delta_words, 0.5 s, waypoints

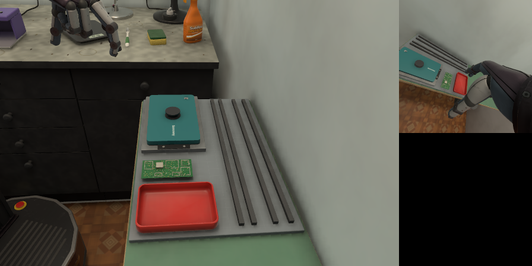R -170 177 443, 0 100 0, 98 0 -20, 81, tips 13 -11 103, 20 89 104, 5 90 105, -9 33 57, -18 32 52. Base. Camera 1317, 3 61 79, 100 -5 0

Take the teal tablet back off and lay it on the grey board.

R right 0 tipaway 0t500500500i500500500m500500500r500500499l500501498 B566500596
